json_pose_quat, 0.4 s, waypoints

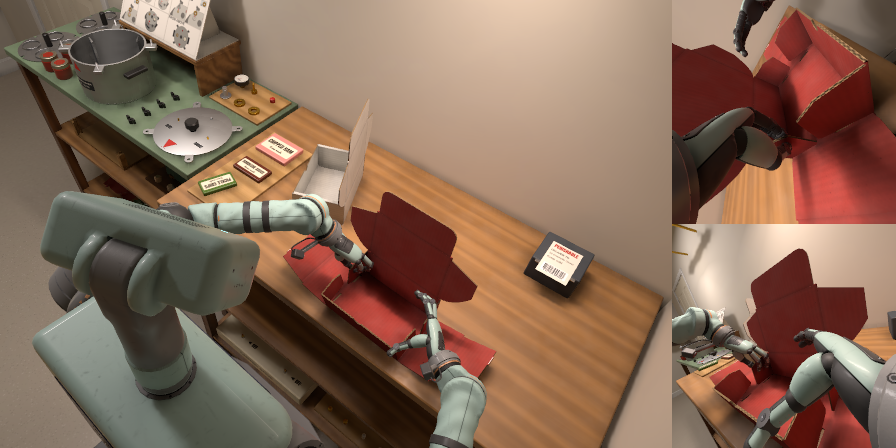R 444 -81 114, -12 92 -37, 95 21 23, 81, tips 12 -31 89, 17 110 90, 3 110 91. L 520 112 53, 22 7 -97, -33 94 -1, 6, tips 14 -45 98, 17 -53 103, 3 -73 105. Base. Camera -64 -301 1005, 52 42 -75, 65 -76 4
{"right": {"position": [0.444, -0.081, 0.114], "rotation": [0.373, -0.464, -0.684, -0.423], "gripper": 0.081, "thumb": [0.012, -0.031, 0.089], "index": [0.017, 0.110, 0.090], "middle": [0.003, 0.110, 0.091]}, "left": {"position": [0.520, 0.112, 0.053], "rotation": [0.113, -0.166, 0.980, 0.014], "gripper": 0.006, "thumb": [0.014, -0.045, 0.098], "index": [0.017, -0.053, 0.103], "middle": [0.003, -0.073, 0.105]}, "base": [0.000, 0.000, 0.000]}

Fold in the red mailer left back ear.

{"right": {"position": [0.451, -0.091, 0.080], "rotation": [0.408, -0.495, -0.619, -0.453], "index": [0.017, 0.111, 0.090]}, "left": {"position": [0.521, 0.113, 0.049], "rotation": [0.111, -0.167, 0.980, 0.018], "gripper": 0.000, "thumb": [0.020, -0.064, 0.083], "index": [0.017, -0.031, 0.093]}}
